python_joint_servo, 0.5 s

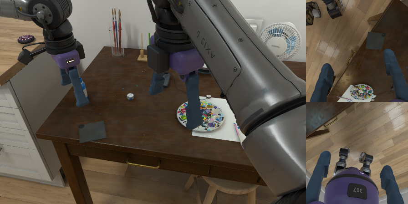R joints 105 -5 -71 70 -81 111 -101, 439 76 343, 0 0 -100, 0 -100 0, 100. L joints -4 113 18 129 -64 85 -136, 329 357 250, 1 -1 -100, -2 100 -1, 100. Torso joints 157. Camera 217 -199 628, 42 66 -62, 84 -55 -2
right.servo_j([1.832, -0.086, -1.246, 1.228, -1.414, 1.936, -1.756])
right.gripper.move(0.100)
left.servo_j([-0.076, 1.967, 0.313, 2.249, -1.118, 1.479, -2.380])
left.gripper.move(0.100)
torso.move(0.157)

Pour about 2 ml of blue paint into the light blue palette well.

right.servo_j([1.833, -0.086, -1.246, 1.229, -1.413, 1.936, -1.756])
left.servo_j([0.027, 2.003, 0.106, 2.244, -1.080, 1.265, -2.183])
